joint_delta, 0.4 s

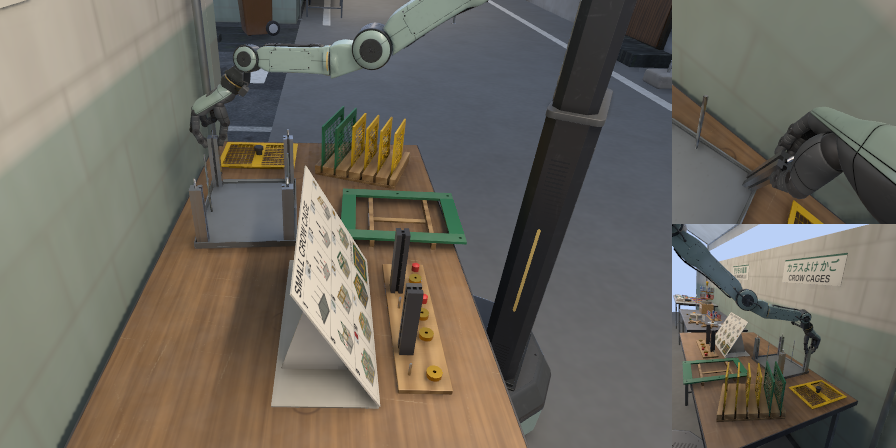R joints -18 46 41 11 -52 -20, 796 289 160, 0 -1 -100, 83 56 -1, 22, tips 20 35 149, 31 76 150, 9 76 150, -13 51 67. Torso joints 744. Base. Camera -148 1260 737, 40 -74 -55, -87 -49 3

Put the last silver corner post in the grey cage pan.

R500502491501510498487t500500500m500500500r500499501 B500500500
